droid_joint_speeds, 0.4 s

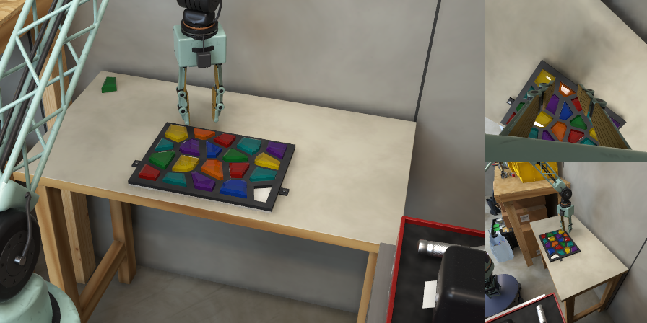R joints 5 47 94 0 39 146, 866 -75 926, 0 0 -100, 48 -88 0, 63. Torso joints 161. Camera -609 -572 1935, 77 20 -60, 27 -96 2

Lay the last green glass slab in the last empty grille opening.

[-0.23, 0.08, -0.25, 0.00, 0.17, -0.72, 0.54, 0.000]
